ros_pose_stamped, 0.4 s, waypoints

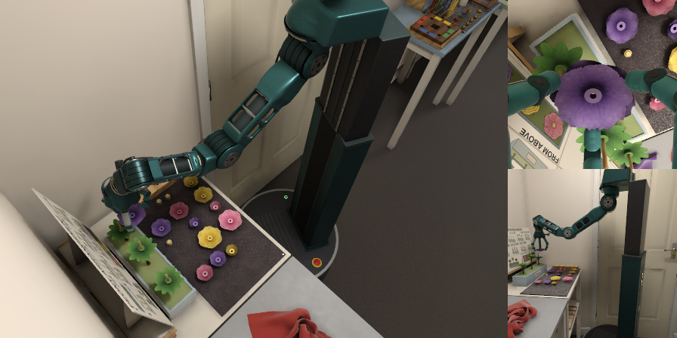R 631 129 218, -1 0 -100, -80 60 1, 69, tips 0 -42 152, 37 22 152, -38 22 152. Base. Camera 535 765 1249, -23 -53 -81, -94 34 5
pose: {position: {x: 0.6312, y: 0.1289, z: 0.2182}, orientation: {x: 0.448, y: -0.894, z: -0.002, w: 0.006}}
gripper: {position: 0.0691}
thumb: {thumb_x: 0.0000, thumb_y: -0.0420, thumb_z: 0.1524}
index: {index_x: 0.0374, index_y: 0.0216, index_z: 0.1522}
middle: {middle_x: -0.0376, middle_y: 0.0217, middle_z: 0.1521}
base: {forward: 0.0000, left: 0.0000, turn_left: 0.000}

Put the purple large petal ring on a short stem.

pose: {position: {x: 0.6749, y: 0.1230, z: 0.2099}, orientation: {x: 0.462, y: -0.887, z: -0.003, w: 0.001}}
gripper: {position: 0.0544}
thumb: {thumb_x: 0.0000, thumb_y: -0.0342, thumb_z: 0.1509}
index: {index_x: 0.0275, index_y: 0.0162, index_z: 0.1499}
middle: {middle_x: -0.0288, middle_y: 0.0164, middle_z: 0.1504}
